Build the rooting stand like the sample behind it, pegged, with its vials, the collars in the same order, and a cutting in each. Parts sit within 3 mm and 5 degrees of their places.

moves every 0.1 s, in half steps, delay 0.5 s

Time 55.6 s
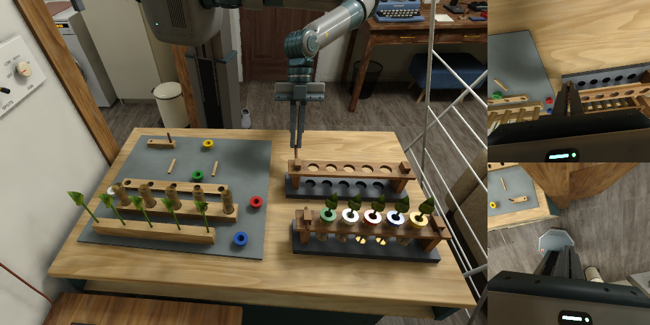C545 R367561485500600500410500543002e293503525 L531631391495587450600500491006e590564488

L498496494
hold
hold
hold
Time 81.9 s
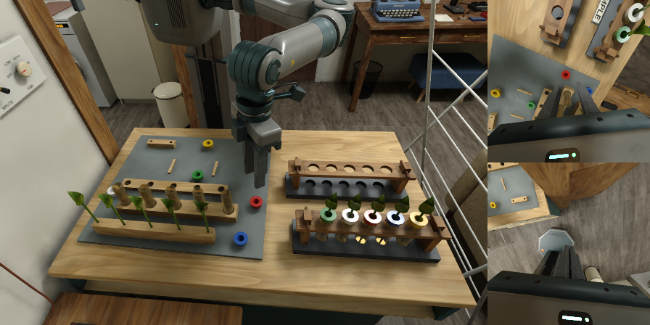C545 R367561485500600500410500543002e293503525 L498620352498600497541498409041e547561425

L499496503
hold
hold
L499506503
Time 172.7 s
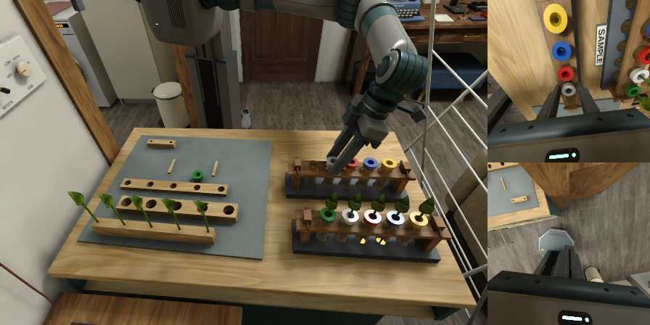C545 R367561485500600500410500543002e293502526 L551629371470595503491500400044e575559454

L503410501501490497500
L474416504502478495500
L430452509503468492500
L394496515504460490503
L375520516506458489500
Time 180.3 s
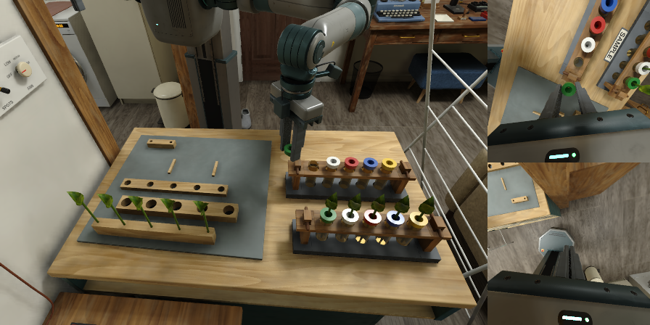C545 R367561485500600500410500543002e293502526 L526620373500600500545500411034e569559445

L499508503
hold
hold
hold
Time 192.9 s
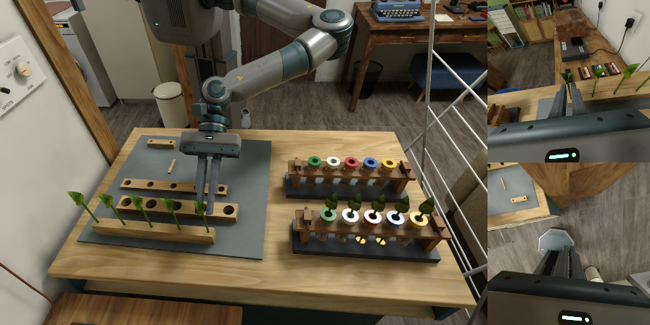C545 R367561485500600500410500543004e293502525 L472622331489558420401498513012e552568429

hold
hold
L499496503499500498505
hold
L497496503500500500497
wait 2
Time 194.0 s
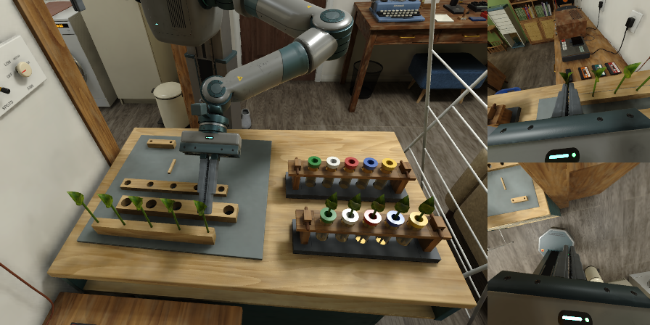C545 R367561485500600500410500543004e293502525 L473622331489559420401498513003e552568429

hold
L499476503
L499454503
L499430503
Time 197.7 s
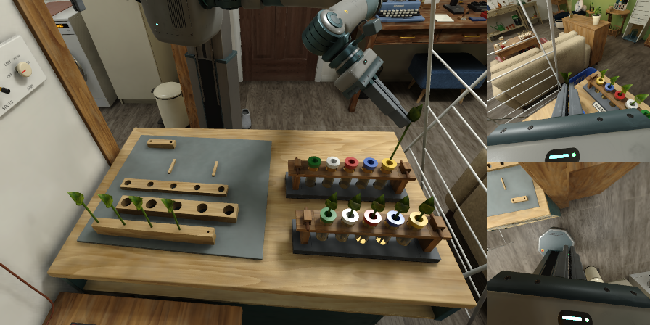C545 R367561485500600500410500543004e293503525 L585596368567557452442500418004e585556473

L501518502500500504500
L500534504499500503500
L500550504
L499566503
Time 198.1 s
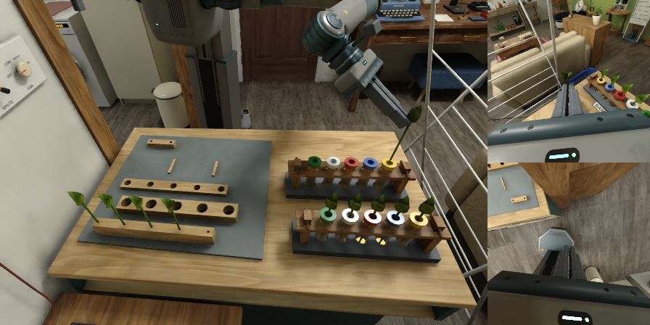C545 R367561485500600500410500543004e293503525 L585596368567557452442499418004e585556473

L499576503
L499578503
L499572503
L499558503
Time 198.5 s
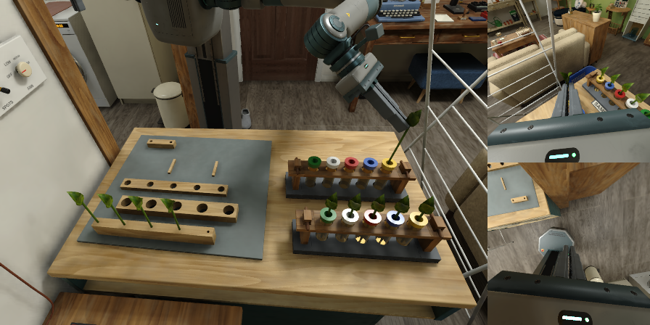C545 R367561485500600500410500543004e293503525 L585599368565559452442498418004e585556473

L497544503
L497530503
L499522503
L500514504
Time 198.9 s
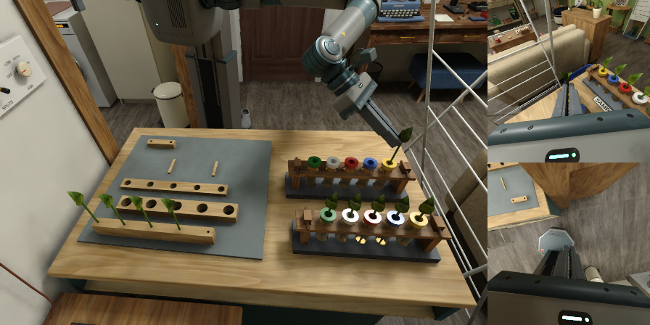C545 R367561485500600500410500543004e293503525 L585612368565559452442498418004e585556472

L499506503
hold
hold
L499498503500500500516
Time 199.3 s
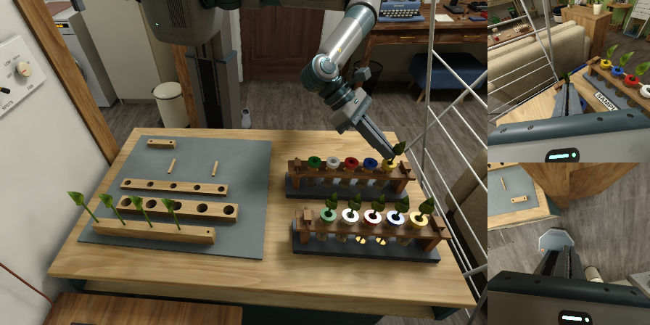C545 R367561485500600500410500543004e293503525 L585621368565559452442498418004e584557470

R499498503
hold
hold
L490494508
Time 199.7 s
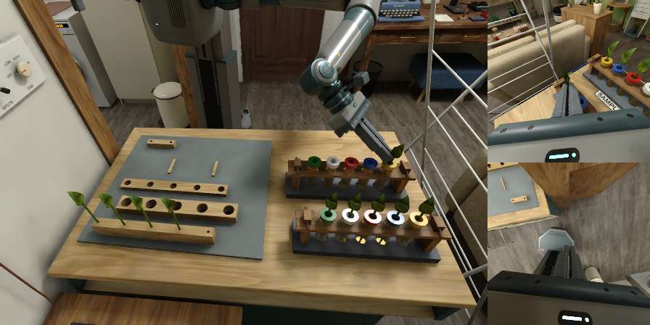C545 R367561485500600500410500543004e293503525 L585623368565559452442498418004e584557470

L474490521
L454486536
L438484549
L422482547500504500500
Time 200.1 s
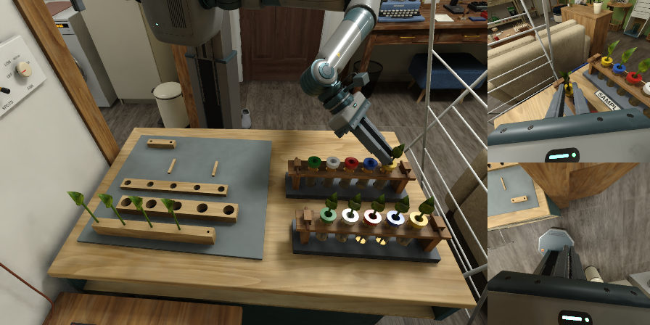C545 R367561485500600500410500543004e293503525 L585623368565559452442498418020e584557469

L408482535500512500500
L392482511500522500500
L378484486500532500500
L368486467500540500508
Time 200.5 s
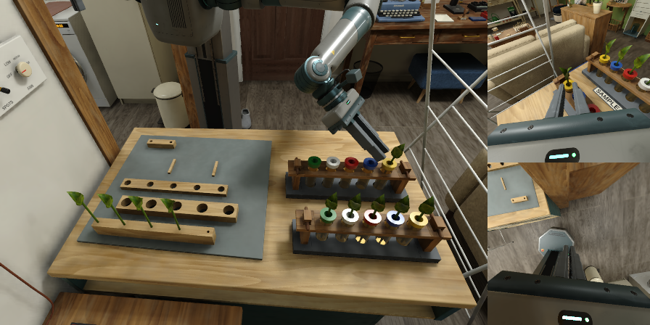C545 R367560485500600500410500543004e293503526 L579621372565559452442497418020e584556470

L364486458500544500500
L364486456500546500500
L364484456499548498500
L364484456497548499500
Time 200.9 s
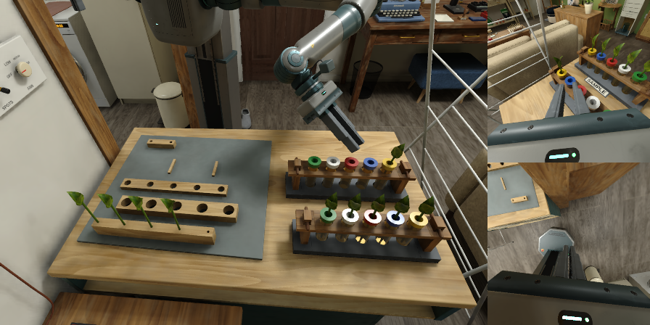C545 R367560485500600500410500543004e293503526 L565619376561559447436497423020e583557469

L362484456498548501500
L363486458498548501500e470504452
L361486459498548501500e467504451
L361484461498548501500e465500450
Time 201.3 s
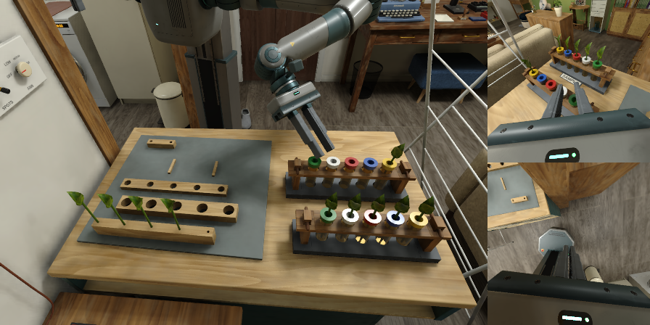C545 R367560485500600500410500543004e293503525 L542617368546559434419498442028e580558462

L361486461498546501500
L361484461498546501500
L361484461497548499500
L362486463499548498500
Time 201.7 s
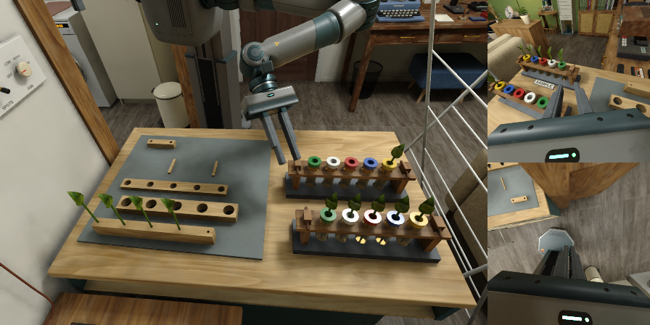C545 R367560485500600500410500543004e293502525 L519615361526558423406498466028e575560454

L361484465500548500500
L363486465498546501500
L366488468498546501500
L386502475498542501500
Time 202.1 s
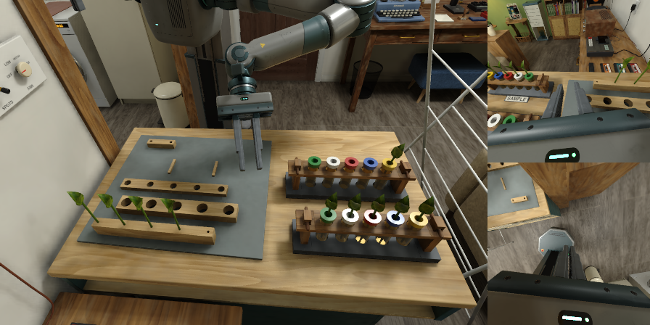C545 R367560485500600500410500543004e293503526 L496613353505558418400498493028e569560446

L420518485500532500500
L458526493500520500500
L485520500
L496508501498504501500
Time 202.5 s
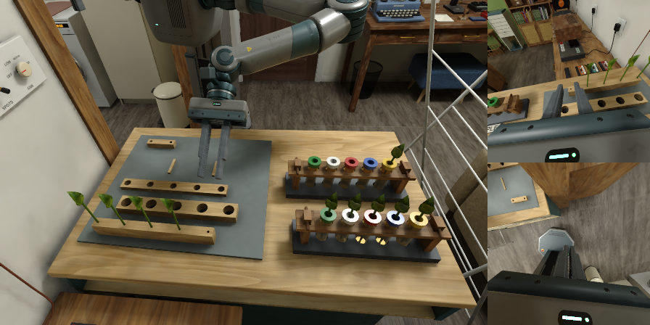C545 R367560485500600500410500543004e293502526 L473611346483557420402498520028e562561437

hold
hold
hold
L494506491
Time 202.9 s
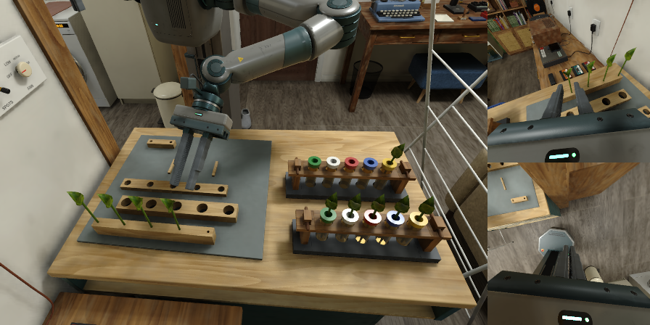C545 R367561485500600500410500543004e293502526 L460614343469558424407499537028e556562432

L489516478
L482526466e468504474
L480530461e465508473
L481526464
L484522472
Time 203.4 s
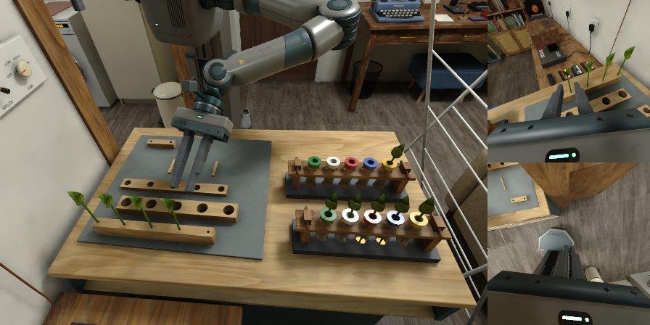C545 R367560485500600500410500543004e293502526 L460615343468557424407499538028e556563432

L491512482
hold
hold
L501496502500500500482
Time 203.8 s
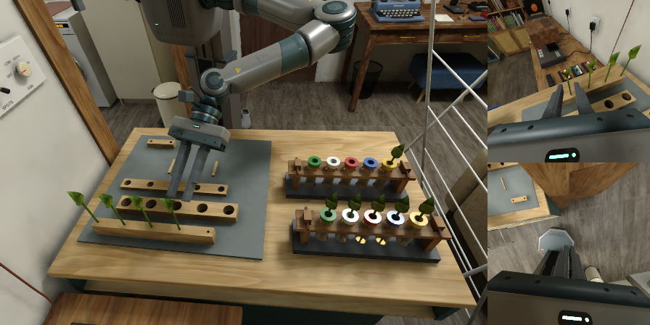C545 R367560485500600500410500543004e293502525 L457619338468557424407499538028e552564429

hold
hold
L500498504
L500498504500500500497
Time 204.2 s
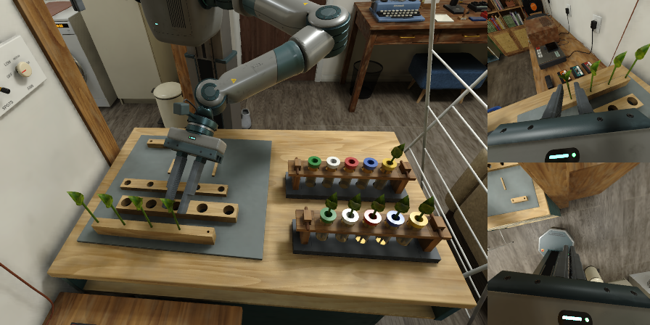C545 R367560485500600500410500543004e293502525 L455622333468557424407499538028e549565426

hold
hold
hold
L499494503
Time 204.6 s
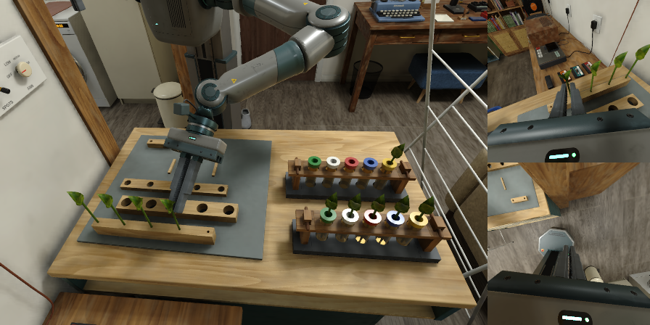C545 R367560485500600500410500543004e293502525 L456622333468557424407499538009e549565426

L499476503
L499454503
L499434503
L501422504
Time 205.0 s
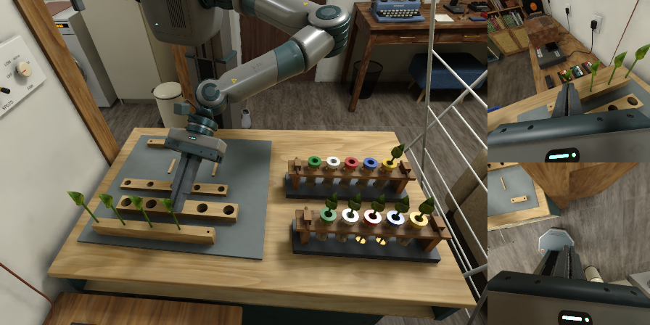C545 R367560485500600500410500543004e293502525 L456622334468557424408498538004e549565426

L507416506500498500500
L521414509500494500500
L556430516500486500500
L593452527500476500500
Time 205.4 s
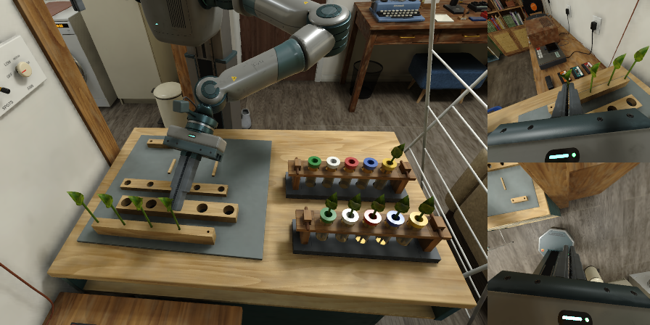C545 R367560485500600500410500543004e293502525 L456620333468557424407498538004e549564427

L620472536500468500500
L632478540500466500500
L635482541499464498500
L635484541499464498500
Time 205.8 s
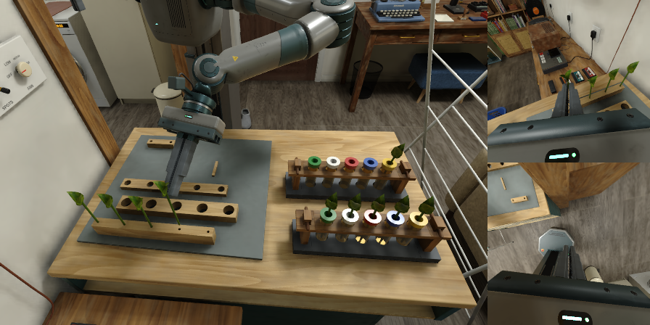C545 R367560485500600500410500543004e293502525 L457607334469557424407498537004e551559428

L635486541499464498500
L635486541500464500500
L635484541500464500500
L636484542500466500500
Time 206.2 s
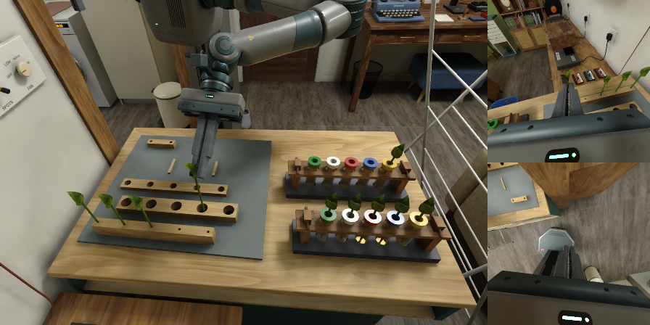C545 R367560485500600500410500543004e293502525 L474600339481557420402498522004e561557436

L636484542501466497500
L636484544501464497500
L635484545501464497500
L635486545499464498500
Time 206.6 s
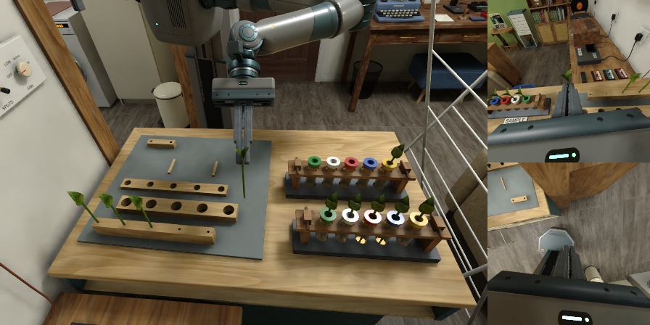C545 R367560485500600500410500543004e293502525 L498598345498557418400499501004e570557447

L635484545499464498500e532504558
Re501506497 L635484545499464498500e528508558
L635482545500464500500e524508555
L635484545500464500500e520504555
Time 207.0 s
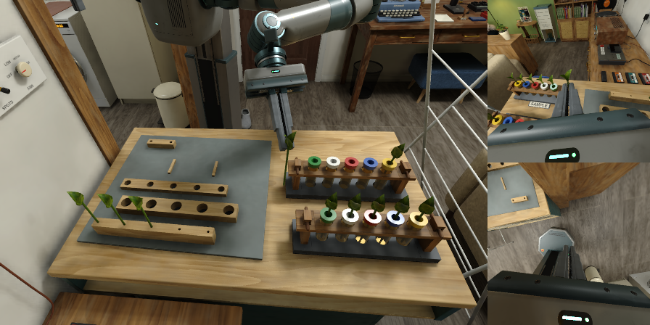C545 R367560485500600500410500543004e293502525 L521596352515557419402499481004e578557458

L633488546500464500500e516502552
L626492544499466498500e513504544
L594508535499472498500e509502529
L559524524501480497500e503504514
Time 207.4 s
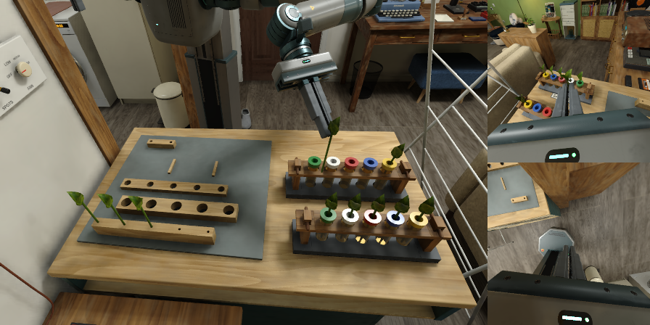C545 R367561485500600500410500543004e293503526 L544594360532557424408500461004e584557470

L526524511
L509514505500494500500
hold
hold
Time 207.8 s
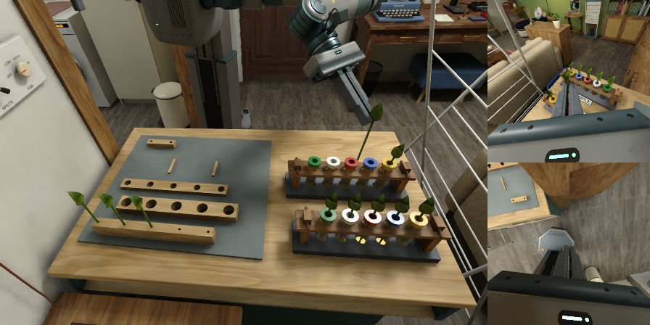C545 R367560485500600500410500543004e293503525 L566592367546557432418499443004e588558479

hold
L495500504497500499500
L493508503495500498500
L493516503
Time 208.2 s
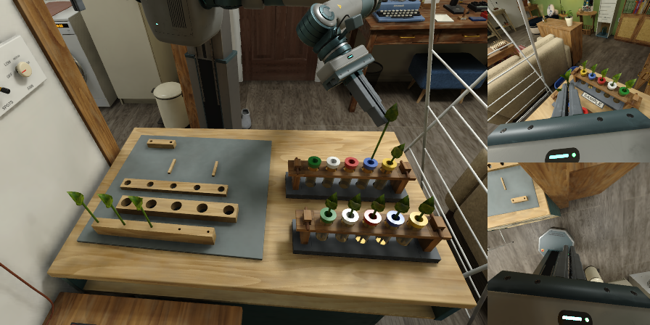C545 R367560485500600500410500543004e293503525 L574596369552557437423500436004e588558481

L495526504
L497540503
L499556503
L499568503
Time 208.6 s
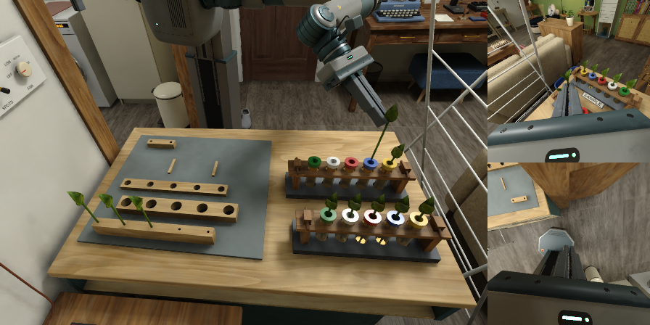C545 R367560485500600500410500543004e293503525 L574596370553557437423500436004e588558481

L499574503
L500572504
L500566504
L500552504
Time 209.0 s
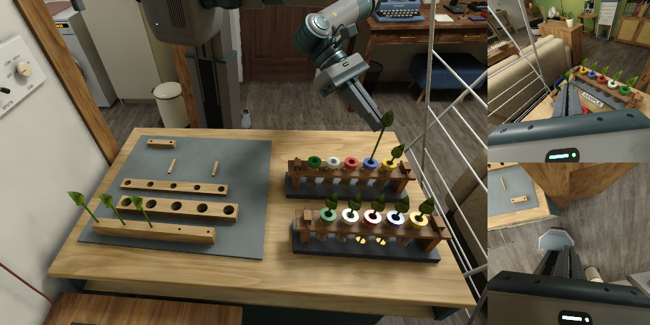C545 R367560485500600500410500543004e293503525 L573600370553555436423499436004e588558481

L497540503
L499528503
L499522503
L499512503
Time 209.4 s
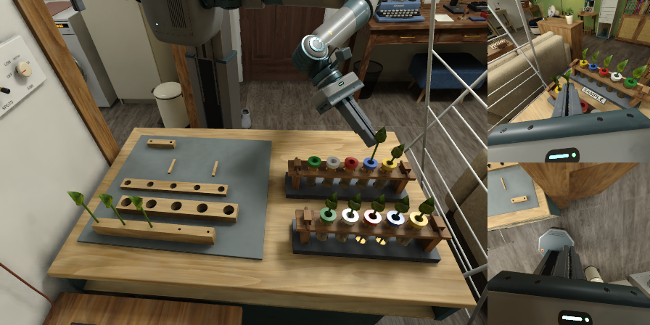C545 R367560485500600500410500543004e293503525 L573613369553555436423499436004e587558479

hold
hold
hold
L500498504500500500516
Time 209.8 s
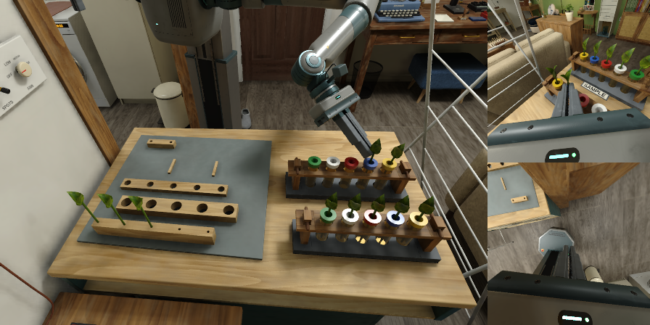C545 R367560485500600500410500543004e293503525 L573621370553555436423499436004e587558477

hold
hold
hold
L492494512
L479490528e500504506
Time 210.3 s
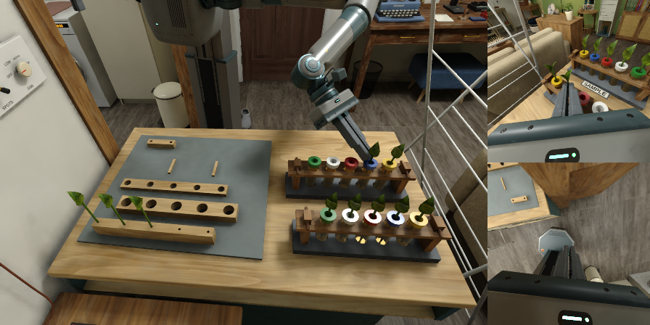C545 R367560485500600500410500543004e293503525 L573623370553555436423499436004e587558476

L461486548e503506514
L447482562
L431482560500504500500
L409482543500512500500
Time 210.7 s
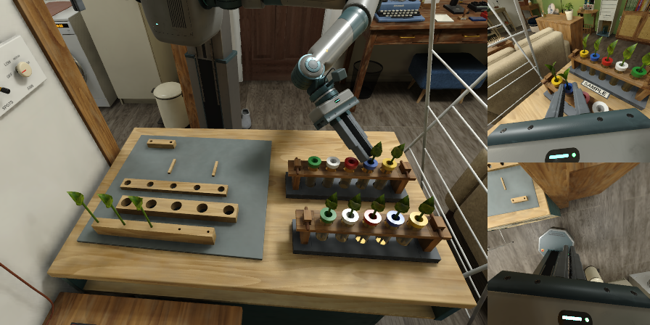C545 R367560485500600500410500543004e293503525 L573623370553555436423499436020e587558477

L389486514502520499500
L373488484502528499500
L363492465502534499508
L360494457500536500500
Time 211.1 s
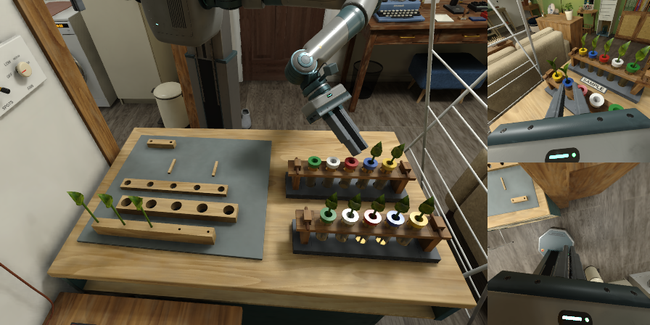C545 R367560485500600500410500543004e293503525 L568621376553555436423499436020e587558479

L359492455500538500500
L360492457500536500500
L358492458501538502500
L358492458501538502500
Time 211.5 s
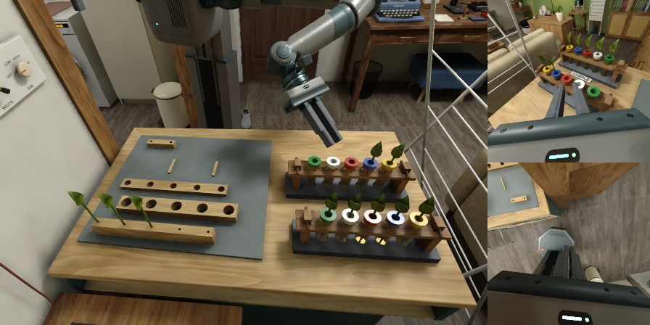C545 R367560485500600500410500543004e293503525 L551619380547555431417500444020e586558474

L357492456501538502500e450502425
L358492458500536500500e448498424
L358490458500536500500
L359490460500538500500
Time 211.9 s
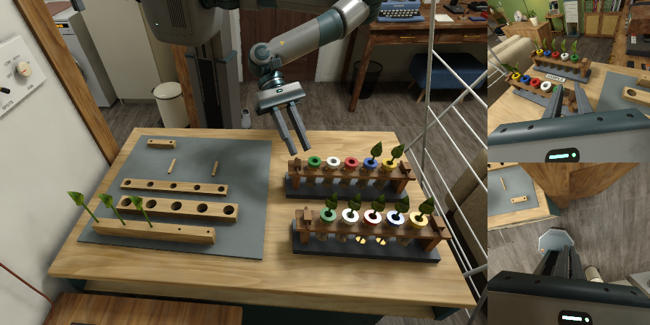C545 R367560485500600500410500543004e293503525 L528618372532556423407500462028e580559461

L359490460501538502500
L359492460501538502500
L359490460501538502500
L358492462500538500500e430494438
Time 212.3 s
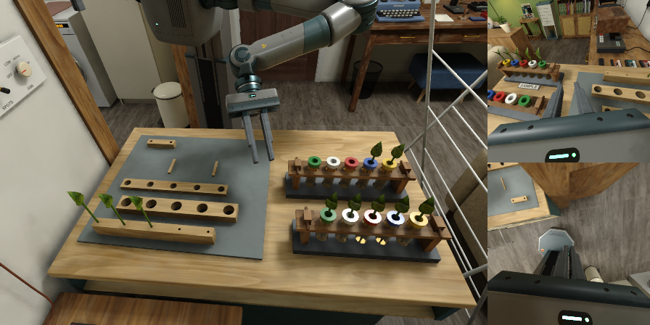C545 R367560485500600500410500543004e293502525 L504618364514556419401500483028e571560448

L358492462500538500500e429492440
L360492463500536500500e425492442
L375492468501532502500e435490451
L400492476501526502500e444494462
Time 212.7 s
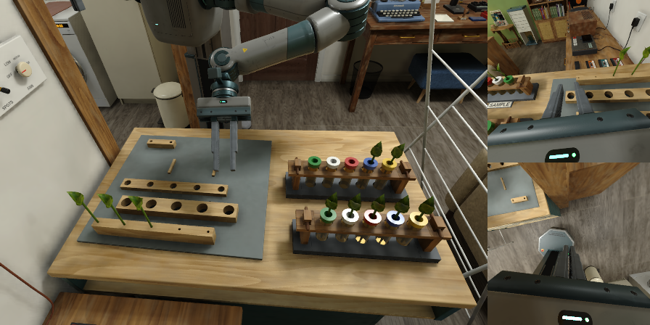C545 R367560485500600500410500543004e293503525 L480617356496557418400500504028e562560437

L433492484500518500500
L465494493500510500500
hold
hold
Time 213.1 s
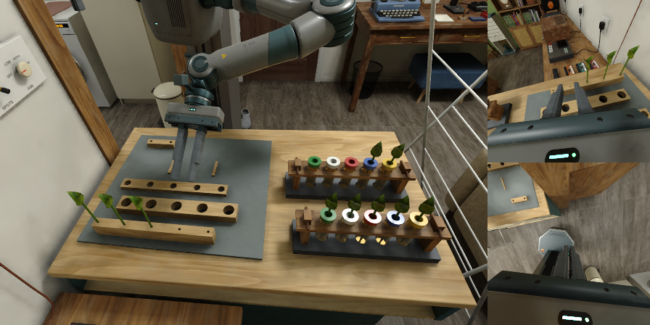C545 R367560485500600500410500543004e293502525 L456616349479557421403500526028e550559427

hold
hold
L496506491
L489516478
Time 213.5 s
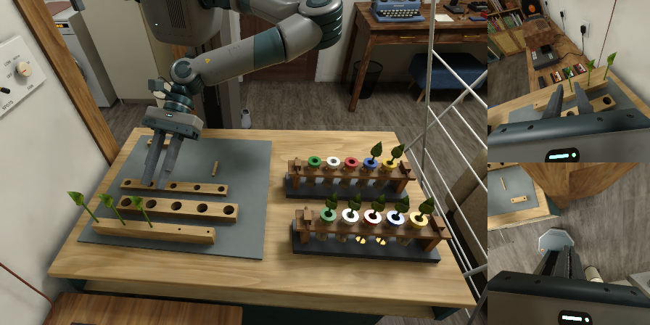C545 R367560485500600500410500543004e293502525 L442615345469558424407499537028e542558422

L485526467
L482530462
L483528464
L485522469
L491514482
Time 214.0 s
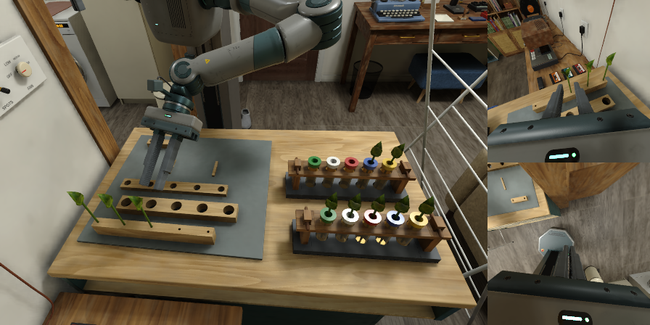C545 R367560485500600500410500543004e293502525 L442615344469558424407499538028e542558421

hold
hold
L499496503500500500482
hold
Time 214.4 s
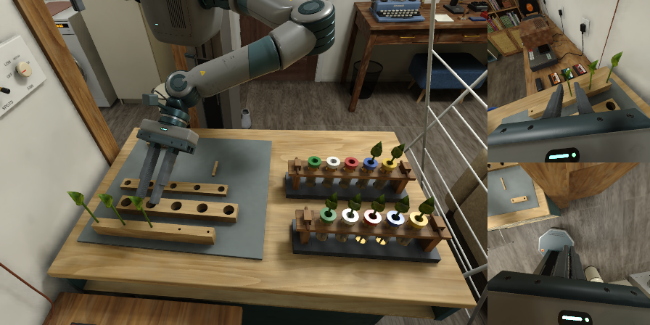C545 R367561485500600500410500543004e293502525 L439620338469558425407499538028e537560419

hold
hold
L501496502500500500497
hold
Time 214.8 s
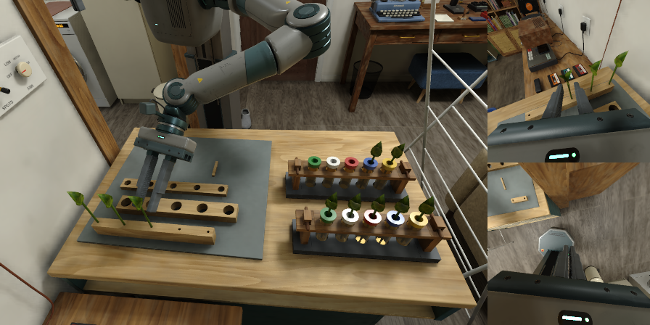C545 R367560485500600500410500543004e293502525 L438623335469558424407499538028e535561418

hold
hold
L500494504
L500476504
